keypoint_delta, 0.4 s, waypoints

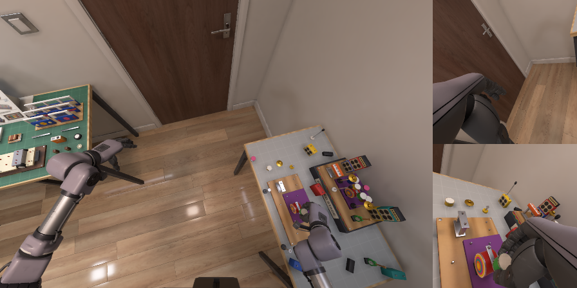R 392 796 -17, 0 100 0, 57 0 82, 22, tips 15 27 124, 22 63 126, 5 64 125, -12 42 56, -28 39 51. L -392 677 204, 0 100 0, -38 0 -93, 96, tips 15 12 123, 26 -105 124, 5 -106 125, -16 -106 122, -40 -102 103. Base. Head 0 69. Camera 1707, 0 93 36, 100 0 0

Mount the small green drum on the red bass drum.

R500504498508499512491499487t502513497i499492498m500495498r500500500l500500500 L500500500t500500500i500500500m500500500
